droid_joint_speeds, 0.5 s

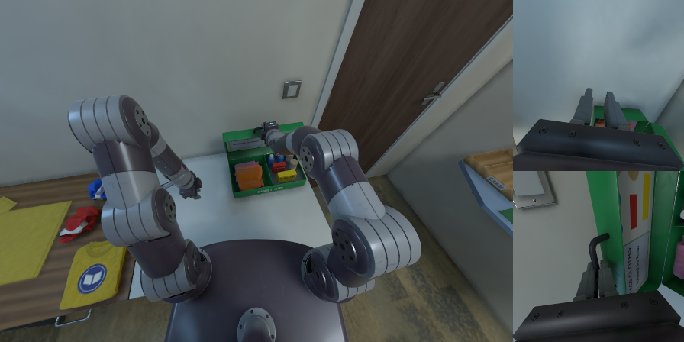R joints -15 9 59 70 0 -27 -89, 641 -37 315, 90 23 -38, -37 -7 -93, 10. L joints 16 27 8 131 24 8 -118, 371 263 172, 12 -3 -99, 97 21 11, 24. Torso joints 736. Base. Head 0 54. Camera 18 1 842, 58 0 -82, 0 -100 0

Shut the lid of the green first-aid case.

[-0.01, -0.33, 0.30, 0.40, -0.02, -0.46, 0.01, 0.93, 0.00, 0.00, 0.00, 0.00, -0.01, 0.00, 0.01, 0.74, 0.000, 0.000, 0.000, 0.000, 0.00, 0.00]
